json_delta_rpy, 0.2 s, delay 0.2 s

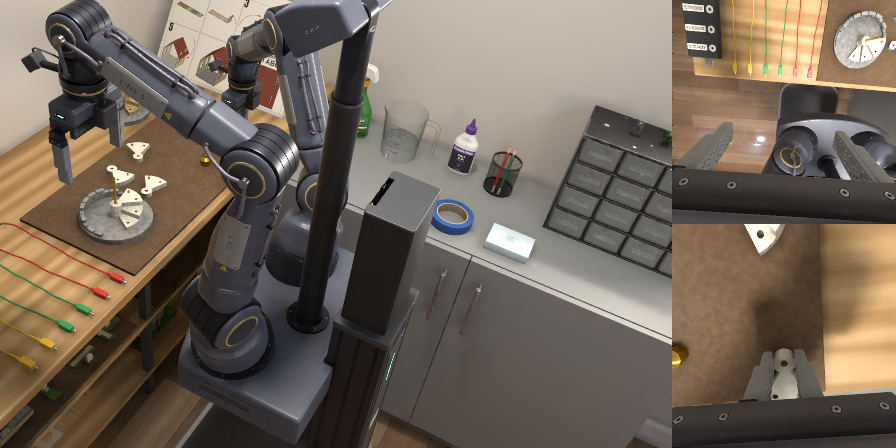R 396 -420 907, 0 0 -100, -4 -100 0, 22. L 303 218 1246, 0 0 -100, 0 -100 0, 110. Base. Camera -359 936 1983, 24 -71 -66, -89 -43 14

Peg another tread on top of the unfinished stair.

{"right": {"position": {"x": 1.8, "y": 13.3, "z": 41.9}, "rotation": {"roll": 0.0, "pitch": 0.1, "yaw": 11.4}, "grip": 0.00}}
